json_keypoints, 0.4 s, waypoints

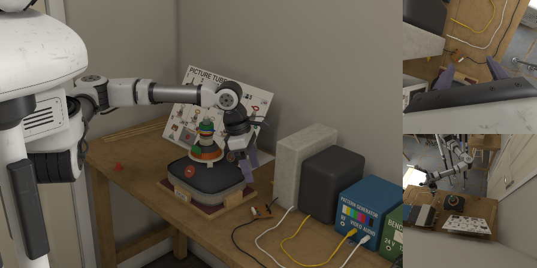R 764 -64 949, 17 -27 -95, -85 -53 0, 74. Base. Camera -108 -844 1635, 59 67 -44, 75 -66 0
{"arm": {"points": [743.8, -31.5, 1062.9, 803.3, -39.2, 948.9, 724.0, -89.0, 949.3]}, "base": [0.0, 0.0, 0.000]}

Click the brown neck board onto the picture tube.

{"arm": {"points": [785.6, -25.4, 929.8, 859.3, -13.8, 824.6, 810.8, -95.1, 824.3]}, "base": [0.2, 0.2, 0.000]}
